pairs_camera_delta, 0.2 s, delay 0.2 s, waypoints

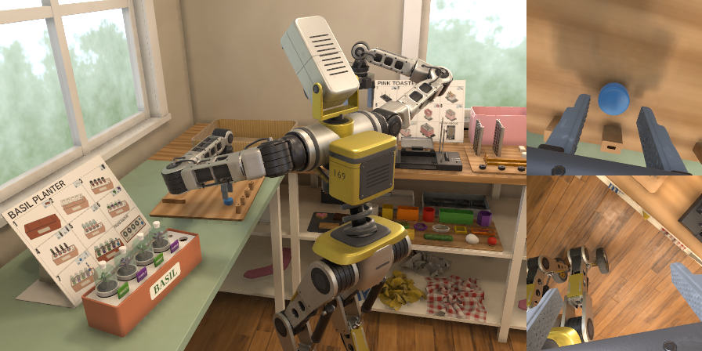R 361 -258 1762, 5 92 39, 81 -27 52, 110. L -129 61 1689, 6 92 39, 22 -39 89, 49. Base. Camera 1583, -6 -92 -39

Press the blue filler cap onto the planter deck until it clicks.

R: position x=+0 y=+0 z=+0 | L: position x=+2 y=+19 z=+8 rotation rx=-0.2 ry=+0.4 rz=+0.1 | base forward=+0 left=+0 turn_left=+0.0
